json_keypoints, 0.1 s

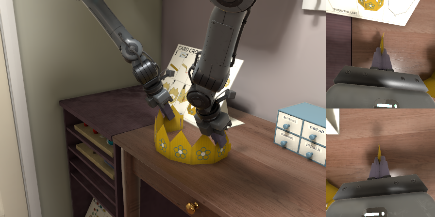R 479 -137 69, 50 5 -87, 11 -99 1, 4. L 490 127 70, 50 -7 -87, -13 -99 0, 4. Base. Camera -244 -759 521, 58 73 -35, 79 -62 1
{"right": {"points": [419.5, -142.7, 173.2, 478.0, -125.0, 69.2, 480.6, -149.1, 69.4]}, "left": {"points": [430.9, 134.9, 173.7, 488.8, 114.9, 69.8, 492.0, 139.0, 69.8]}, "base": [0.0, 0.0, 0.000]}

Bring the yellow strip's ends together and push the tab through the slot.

{"right": {"points": [420.8, -142.0, 174.2, 476.0, -116.4, 70.2, 481.5, -135.7, 70.4]}, "left": {"points": [432.4, 134.8, 174.7, 486.8, 107.6, 70.8, 492.7, 126.7, 70.8]}, "base": [-0.1, 0.1, 0.000]}
